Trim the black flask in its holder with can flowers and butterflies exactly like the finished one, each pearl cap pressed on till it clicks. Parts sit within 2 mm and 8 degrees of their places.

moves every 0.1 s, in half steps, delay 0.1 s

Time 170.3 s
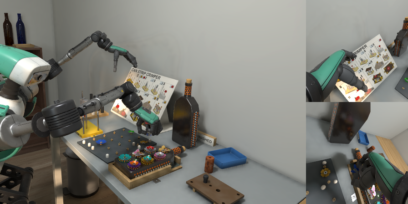C518 R504622503500600500599500484010t518529606i518564608m506543570r490541562l479540557e439576431 L469570609528593476408519467096t515512623i521394624m504394625r487393622l472396602e364578623

R531498461499538498500
R530502462498538501500
R529502465500538500500
R525502471500538500500
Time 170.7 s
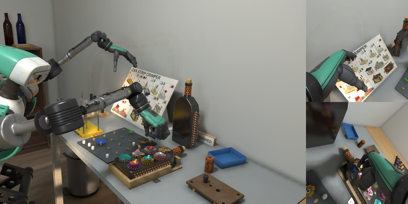C518 R511622495500600500590500457010t518529606i518564608m506543570r490541562l479540557e439575434 L469570609528593476408519467096t515512623i521394624m504394625r487393622l472396602e364578623

R522504473500538500500
R519504476498538501500
R517504480498538501500
R510508485500532500500t500502500i501498499e504500529
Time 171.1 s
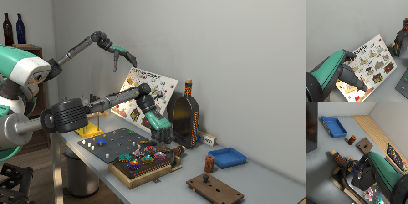C518 R516623489499600500575500434010t518529606i518564608m506543570r490541562l479540557e441577439 L469570609528593476408519467096t515512623i521394624m504394625r487393622l472396602e364578623

R506512490499522498500
R503508494499510498500
R503506496
R502502499
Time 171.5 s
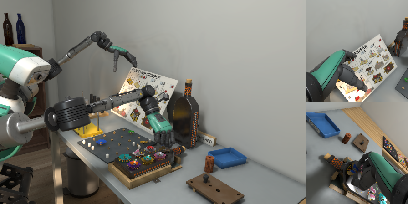C518 R517625487500600500565500424010t518529607i518563608m506543570r490541562l479540557e442577444 L469570609528593476408519467096t515512623i521394624m504394625r487393622l472396602e364578623

R500502500500500500500
hold
hold
hold
R498500496500494500500
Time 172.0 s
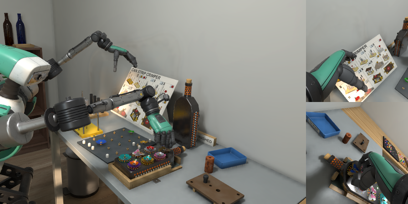C518 R518625487500600500565500424010t518529607i518563608m506543570r490541562l479540557e442577444 L469570609528593476408519467096t515512623i521394624m504394625r487393622l472396602e364578623

R497500495500488500500
R497500495500490500500
R498502496
R499504498
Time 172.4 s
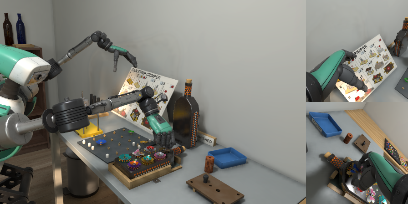C518 R517626486500600500569500428010t518529607i518563608m506543570r490541562l479540557e442577441 L469570609528593476408519467096t515512623i521394624m504394625r487393622l472396602e364578623

R500506500
hold
hold
hold
R498504501
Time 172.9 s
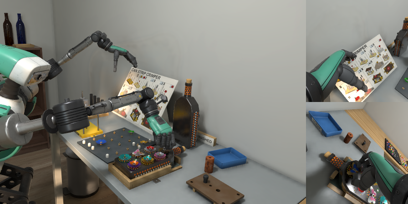C518 R517627486500600500569500428010t518529607i518563608m506543570r490541562l479540557e442578441 L469570609528593476408519467096t515512623i521394624m504394625r487393622l472396602e364578623

R498508501
R500506500t500501500i500499500
R500502500t500499500i500501500
Rt500498500i500502500
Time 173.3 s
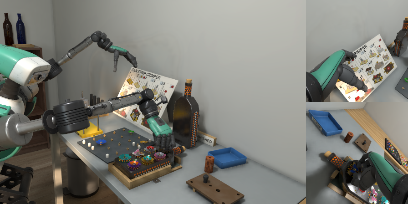C518 R517628486500600500569500428010t518529607i518563608m506543570r490541562l479540557e442578441 L469570609528593476408519467096t515512623i521394624m504394625r487393622l472396602e364578623

Rt500497500i500503500
Rt499497500i499504500m500500502r500500501l500500501
Rm500500503r500500502l500500502
Rm500500503
